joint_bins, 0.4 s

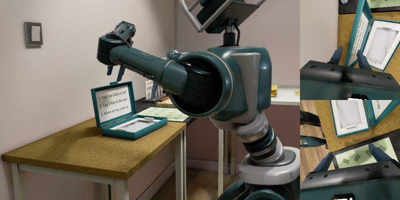R joints 102 75 -96 97 -58 83 -68, 431 -327 115, 0 50 -86, 100 -1 0, 110. L joints 108 -1 -83 67 83 -86 -24, 551 -94 234, 43 -15 -89, -90 2 -44, 46. Torso joints 256. Base. Camera -262 1043 363, 48 -86 -17, -87 -49 -3

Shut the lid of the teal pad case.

128 128 128 128 128 128 128 255 126 127 127 127 127 129 128 106 128 128 128 128
